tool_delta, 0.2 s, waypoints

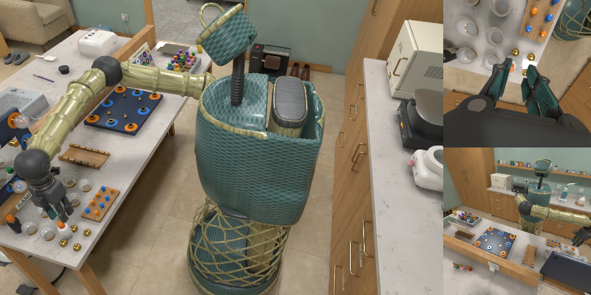R -509 874 575, 0 100 -1, 96 0 -28, 30. Base. Camera 1015, 2 70 71, 100 -2 0

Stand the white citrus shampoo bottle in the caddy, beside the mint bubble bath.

R496497499500500500500 B500500500
